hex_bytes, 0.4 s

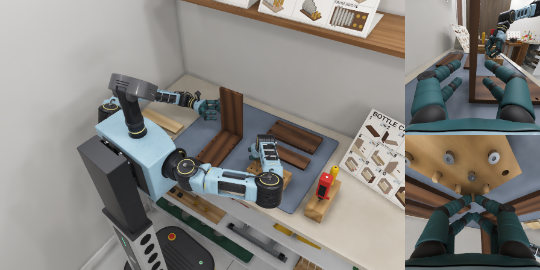R 159 1216 1074, -6 87 50, -99 0 -12, 3, tips 19 -8 131, 19 11 131, -19 6 130, -19 -6 130. L -18 1173 1330, 82 -2 -58, -58 -2 -82, 40, tips 19 28 131, 19 -28 131, -19 -28 130, -19 28 131. Base. Camera 1291, -6 71 71, 100 8 0

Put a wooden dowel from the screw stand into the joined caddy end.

75A8037217ED8077EAFFE7FB7CF8148008528268008498298007AA828800800800800800800A4C800800800800800800800800800800800800800800800
